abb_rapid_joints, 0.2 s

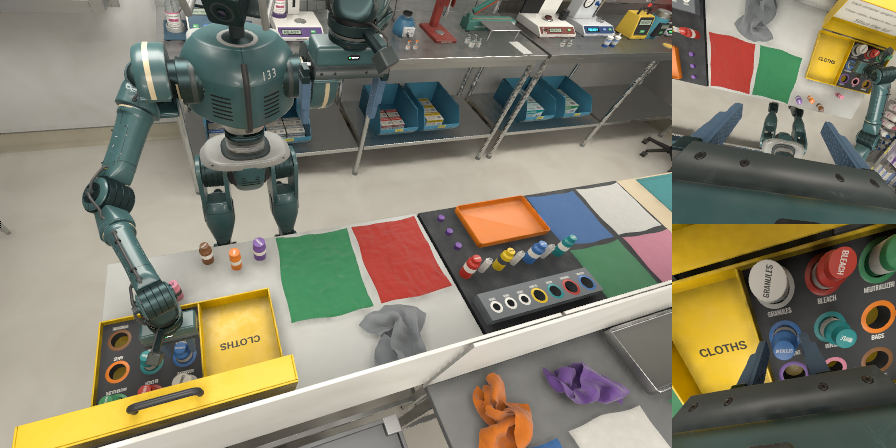R joints 57 26 -53 57 52 -83 22, 610 -254 86, 13 0 -99, 0 -100 0, 43. L joints 143 5 -124 40 -37 115 -149, 480 115 620, 0 0 -100, 0 -100 0, 110. Torso joints 490. Base. Camera 962 -88 961, -57 28 -77, 30 95 13
T_ROB_R: MoveAbsJ [57.5,26.0,-53.2,57.5,52.0,-83.2,22.2], vmax, fine, tool0;
T_ROB_R: g_MoveTo 42.9;
T_ROB_L: MoveAbsJ [142.7,5.4,-123.5,40.3,-37.2,115.2,-148.9], vmax, fine, tool0;
T_ROB_L: g_MoveTo 110.0;
Set_torso [489.8];
Set_base [0.0,0.0,0.0];

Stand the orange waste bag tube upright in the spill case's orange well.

T_ROB_R: MoveAbsJ [58.0,26.4,-52.9,58.6,52.2,-84.4,22.6], vmax, fine, tool0;
T_ROB_L: MoveAbsJ [142.8,5.4,-123.5,40.4,-37.2,115.2,-148.9], vmax, fine, tool0;
Set_base [-0.1,0.0,0.0];
